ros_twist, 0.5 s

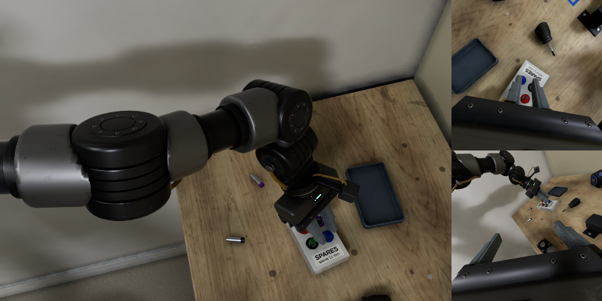R 492 -130 218, 28 91 -30, 85 -38 -35, 110. L 705 157 70, 25 -39 -88, -84 -54 0, 21. Camera 536 -90 855, 4 50 -87, 97 -21 -8

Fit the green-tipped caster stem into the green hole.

right_twist: {linear: {x: 0.000, y: -0.001, z: 0.000}, angular: {x: 0.00, y: 0.00, z: 0.00}}
right_gripper: {position: 0.110}
left_twist: {linear: {x: -0.036, y: -0.006, z: -0.008}, angular: {x: -0.01, y: 0.00, z: -0.08}}
left_gripper: {position: 0.021}
